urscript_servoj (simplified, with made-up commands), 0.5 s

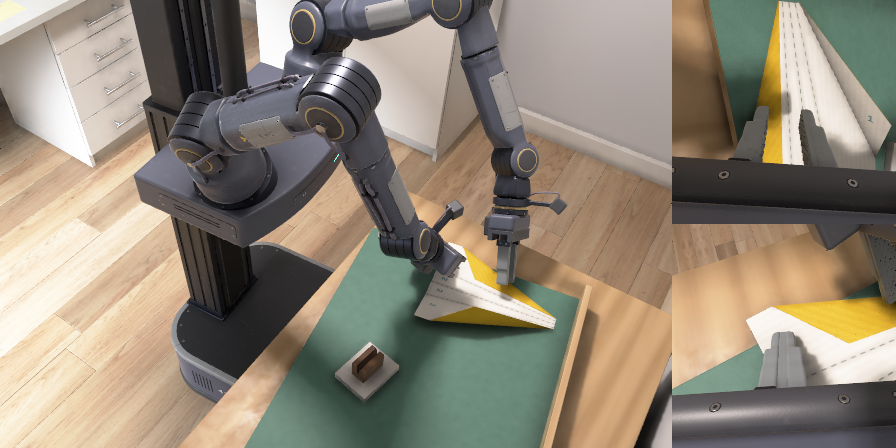R joints -8 56 -11 107 86 28 29, 490 -33 31, 24 64 -74, 94 -35 0, 0. L joints -16 65 -11 81 65 27 127, 601 -39 42, 29 -60 -75, -17 -80 58, 28. Torso joints 542. Base. Camera 687 -889 1039, -32 60 -74, 87 49 1
right: servoj([-0.1312, 0.9691, -0.1879, 1.8610, 1.5014, 0.4949, 0.5040])
right: rq_move(255)
left: servoj([-0.2723, 1.1429, -0.1981, 1.4156, 1.1401, 0.4673, 2.2217])
left: rq_move(190)
set_torso([0.542])
set_base([0.000, 0.000, 0.0000])

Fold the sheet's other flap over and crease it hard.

right: servoj([-0.1335, 0.9860, -0.1881, 1.8511, 1.5034, 0.4847, 0.5048])
left: servoj([-0.2496, 1.1110, -0.1764, 1.5309, 1.1572, 0.4391, 2.1737])
left: rq_move(185)
set_torso([0.540])
